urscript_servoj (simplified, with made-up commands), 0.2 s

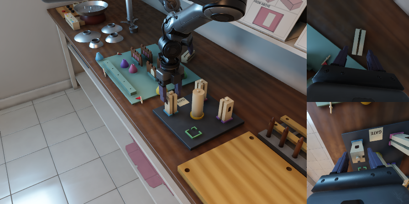R joints 65 -5 -125 88 -58 -24 -107, 255 38 100, 1 -2 -100, 93 37 0, 57. L joints 35 56 -82 85 -29 -49 -34, 422 442 71, 31 36 -88, 76 -66 0, 57. Torso joints 707. Base. Camera 67 -816 748, 11 78 -61, 98 -17 -4
right: servoj([1.1420, -0.0936, -2.1813, 1.5446, -1.0101, -0.4169, -1.8655])
right: rq_move(99)
left: servoj([0.6032, 0.9833, -1.4299, 1.4867, -0.5095, -0.8468, -0.5999])
left: rq_move(100)
set_torso([0.707])
set_base([0.000, 0.000, 0.0000])

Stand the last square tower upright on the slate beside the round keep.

left: servoj([0.6032, 0.9682, -1.4370, 1.4516, -0.4901, -0.8297, -0.6161])
set_base([0.000, 0.000, 0.0001])
